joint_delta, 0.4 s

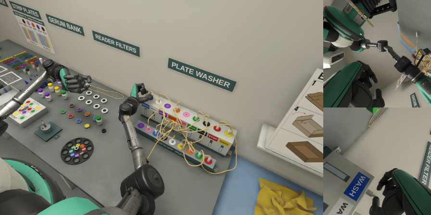R joints 49 -1 -63 59 -40 -38 -3, 678 70 153, 90 -41 -14, 41 91 -5, 7, tips 18 31 106, 18 63 107, 7 44 70, -10 41 62, -21 40 58. L joints 21 37 1 82 132 -98 -168, 464 225 277, 54 -84 10, 84 54 0, 6, tips 17 -32 106, 18 -62 108, 6 -44 74, -10 -40 66, -21 -39 59. Torso joints 354. Base. Camera 77 -306 754, 63 32 -70, 51 -86 7

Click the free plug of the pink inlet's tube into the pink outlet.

R456529505629517440474499t500500500i500500500m500500504r500500503l500499501 L500500500500500500500499t500500500i500500500m499500500r500500500l500500500 B500500500
